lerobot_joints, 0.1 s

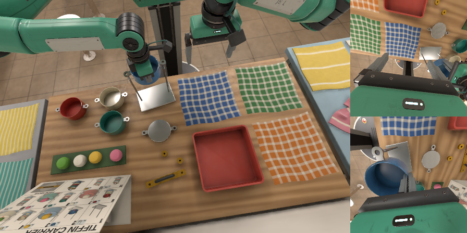R joints 89 38 -96 124 -95 85 -14, 444 -112 250, 0 0 -100, 98 18 0, 2. L joints 77 28 -61 114 88 -115 82, 492 95 378, 0 0 -100, 0 -100 0, 110. Torso joints 744. Base. Camera 816 -29 763, -36 -1 -93, 14 99 -6
{"right_j1.pos": 89.0, "right_j2.pos": 37.7, "right_j3.pos": -96.3, "right_j4.pos": 124.2, "right_j5.pos": -94.5, "right_j6.pos": 84.5, "right_j7.pos": -13.7, "right_grip.pos": 2, "left_j1.pos": 76.8, "left_j2.pos": 28.3, "left_j3.pos": -60.9, "left_j4.pos": 114.2, "left_j5.pos": 88.0, "left_j6.pos": -115.4, "left_j7.pos": 82.4, "left_grip.pos": 100, "t1.pos": 743.9, "forward.pos": 0.0, "left.pos": 0.0, "turn_left.pos": 0.0}

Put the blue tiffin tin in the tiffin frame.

{"right_j1.pos": 88.4, "right_j2.pos": 37.6, "right_j3.pos": -96.6, "right_j4.pos": 124.0, "right_j5.pos": -95.2, "right_j6.pos": 84.2, "right_j7.pos": -13.7, "right_grip.pos": 0, "left_j1.pos": 76.8, "left_j2.pos": 28.3, "left_j3.pos": -60.9, "left_j4.pos": 114.2, "left_j5.pos": 88.0, "left_j6.pos": -115.4, "left_j7.pos": 82.4, "left_grip.pos": 100, "t1.pos": 744.0, "forward.pos": 0.2, "left.pos": -0.2, "turn_left.pos": 0.0}
